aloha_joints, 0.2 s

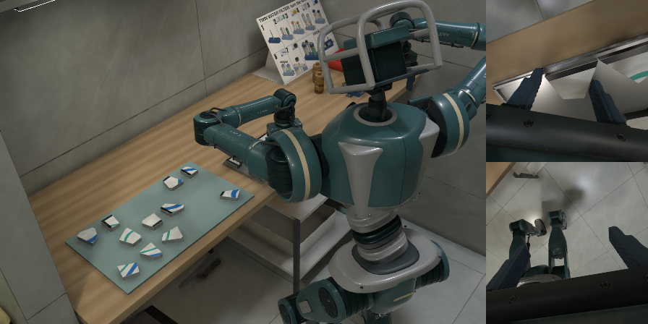R joints 147 65 -114 128 -54 99 -119, 293 -253 265, 0 0 -100, 0 -100 0, 110. L joints 85 22 -94 96 -95 84 -111, 444 44 27, 0 0 -100, 10 99 0, 65. Torso joints 360. Base. Camera -832 646 1033, 76 -27 -59, -37 -93 -6
[1.483, 0.380, -1.649, 1.670, -1.664, 1.470, -1.946, 0.59, 2.572, 1.138, -1.989, 2.241, -0.949, 1.728, -2.075, 1.00, 0.360, 0.000, 0.000, 0.000]

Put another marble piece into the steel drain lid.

[1.501, 0.393, -1.635, 1.687, -1.646, 1.490, -1.918, 0.59, 2.573, 1.137, -1.988, 2.241, -0.948, 1.728, -2.075, 1.00, 0.360, 0.000, 0.000, 0.000]
